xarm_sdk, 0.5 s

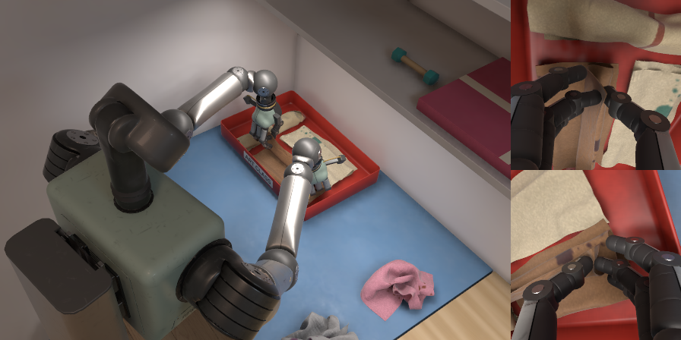R 705 70 58, 43 12 -89, -47 -82 -33, 0, tips 0 -12 146, 23 19 146, 0 6 145, -23 20 146. L 736 288 69, 12 -1 -99, 99 -10 12, 0, tips 0 13 146, 23 -18 147, 0 -1 138, -23 -20 146. Base. Camera -284 -606 1349, 50 47 -73, 69 -73 1
right.set_servo_cartesian([705.2, 70.0, 57.5, -159.5, -17.5, -36.0])
right.set_gripper_position(0)
right.move_thumb(0.0, -11.9, 145.7)
right.move_index(23.0, 19.3, 146.2)
right.move_middle(0.0, 5.8, 144.5)
right.move_ring(-23.0, 19.5, 146.4)
left.set_servo_cartesian([736.1, 288.4, 68.9, 172.9, -0.1, 84.5])
left.set_gripper_position(0)
left.move_thumb(0.0, 13.3, 145.8)
left.move_index(23.0, -18.2, 146.5)
left.move_middle(0.0, -1.5, 138.2)
left.move_ring(-23.0, -20.0, 146.5)
base.move(0.0, 0.0, 0.0)

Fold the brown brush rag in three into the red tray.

right.set_servo_cartesian([697.6, 71.7, 51.6, -161.3, -15.7, -35.0])
right.move_thumb(0.0, -7.7, 144.2)
right.move_index(23.0, 19.4, 146.1)
right.move_middle(0.0, -1.6, 141.0)
right.move_ring(-23.0, 19.6, 146.3)
left.set_servo_cartesian([726.3, 289.5, 60.2, 176.9, -0.2, 83.3])
left.move_thumb(0.0, 7.7, 143.7)
left.move_index(23.0, -18.5, 146.6)
left.move_middle(0.0, 6.0, 133.9)
left.move_ring(-23.0, -20.7, 146.5)
